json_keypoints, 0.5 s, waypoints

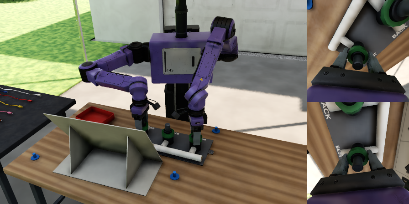R 449 -181 63, -1 0 -100, 97 -26 -1, 57. L 534 64 64, 0 0 -100, -99 -13 0, 57. Base. Camera 1519 25 799, -86 -12 -49, -10 99 -6
{"right": {"points": [449.8, -181.0, 182.7, 411.9, -171.0, 62.9, 486.2, -191.0, 62.4]}, "left": {"points": [534.2, 64.1, 183.8, 495.9, 58.5, 63.8, 572.4, 68.7, 63.7]}, "base": [0.0, 0.0, 0.000]}

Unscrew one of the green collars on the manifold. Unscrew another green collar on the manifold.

{"right": {"points": [450.5, -179.9, 182.5, 407.8, -168.3, 62.8, 491.5, -191.6, 62.3]}, "left": {"points": [534.9, 65.2, 183.6, 491.6, 59.6, 63.7, 578.1, 69.8, 63.6]}, "base": [0.0, 0.0, 0.001]}
